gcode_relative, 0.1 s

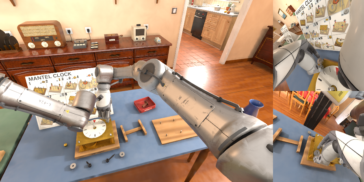R 639 -17 99, -3 1 -100, -96 26 3, 19, tips 15 26 134, 17 76 135, 7 47 80, -11 43 71. L 640 128 99, 2 2 -100, -70 -71 -3, 17, tips 15 -28 134, 17 -76 135, 7 -47 80, -11 -43 71. Base. Camera 140 -24 638, 76 -23 -61, -28 -96 0

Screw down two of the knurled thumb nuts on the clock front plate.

T1 G91 G1 X0.0 Y0.0 Z0.0 A0.0 B0.0 C0.0 S17.0
T1 M100 (thumb) 0.3 2.3 0.0
T1 M100 (index) 0.0 -1.3 0.0
T2 G91 G1 X0.3 Y-0.1 Z-0.2 A0.0 B0.0 C0.0 S17.4
T2 M100 (thumb) 0.5 -2.3 0.5
T2 M100 (index) -0.5 1.8 0.0
